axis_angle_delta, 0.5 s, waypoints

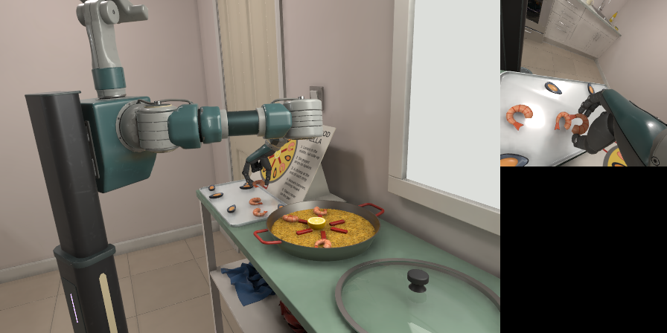R 491 -111 80, 0 0 -100, -38 93 1, 40, tips 15 17 124, 24 71 126, 6 72 125, -10 41 60, -21 41 54. Base. Camera -451 -848 475, 75 61 -27, 61 -79 -7

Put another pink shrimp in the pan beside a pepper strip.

position: -7.9 -9.4 0.2; rotation: -0.01 0.01 -1.00 32.9; gripper: 2.5; thumb: 0.0 0.6 -0.1; index: -0.1 -0.4 -0.1; middle: 0.0 -0.2 -0.1; ring: 0.0 0.0 0.0; little: 0.1 0.0 0.0
base: 0.0 0.0 0.0
